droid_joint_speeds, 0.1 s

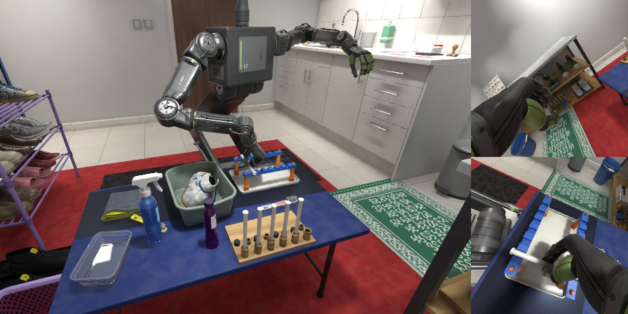R joints 22 48 -60 111 61 -66 -10, 267 -156 96, -38 -17 -91, 36 88 -31, 7, tips 15 33 125, 24 55 126, 6 55 126, -10 43 57, -22 41 52. L joints 73 113 -75 121 119 -29 -28, 394 411 446, 36 -14 -92, -85 35 -39, 30, tips 15 -24 124, 21 -69 126, 4 -70 125, -13 -71 121, -27 -72 110. Torso joints 255. Base. Camera 980 -777 631, -70 54 -47, 61 79 0

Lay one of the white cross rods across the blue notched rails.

[0.00, 0.00, 0.00, 0.00, 0.00, 0.00, 0.00, 1.00, -0.005, -0.040, 0.010, 0.005, 0.030, 0.010, 0.001, 0.015, 0.001, 0.000, 0.000, 0.000, 0.000, 0.000, 0.000, 0.00, 0.00, 0.00, 0.00, 0.00, 0.00, 0.00, 0.68, 0.000, 0.000, 0.000, 0.000, 0.000, 0.000, 0.000, 0.000, 0.000, 0.000, 0.000, 0.000, 0.000, 0.000, 0.000, 0.000, 0.000, 0.000, 0.00]
